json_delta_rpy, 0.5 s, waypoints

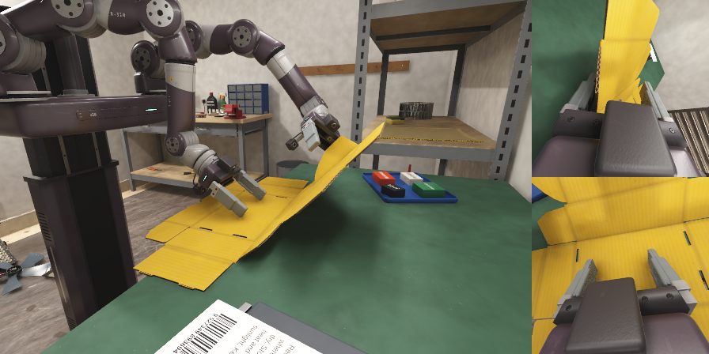R 490 21 881, 82 4 -57, 5 -100 0, 94. L 649 93 989, 41 -84 -37, -58 -55 61, 78. Base. Camera 796 -506 1126, -43 85 -29, 90 44 -2

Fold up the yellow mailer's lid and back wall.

{"right": {"position": {"x": -1.2, "y": -2.4, "z": -9.7}, "rotation": {"roll": -0.4, "pitch": 1.3, "yaw": 0.0}}, "left": {"position": {"x": -36.3, "y": 0.5, "z": 17.8}, "rotation": {"roll": 6.9, "pitch": -7.0, "yaw": -9.6}, "grip": 0.82}}
